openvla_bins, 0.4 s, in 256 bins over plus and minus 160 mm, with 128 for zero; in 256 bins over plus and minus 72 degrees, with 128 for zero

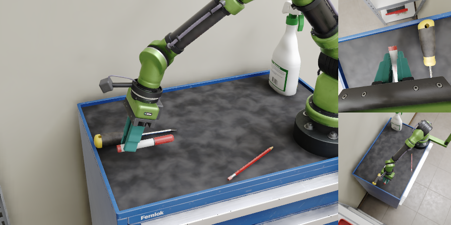R -92 71 1047, -30 86 42, -31 -51 81, 15. Camera 672, 0 -85 -53

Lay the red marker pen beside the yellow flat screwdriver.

115 139 128 128 126 126 0
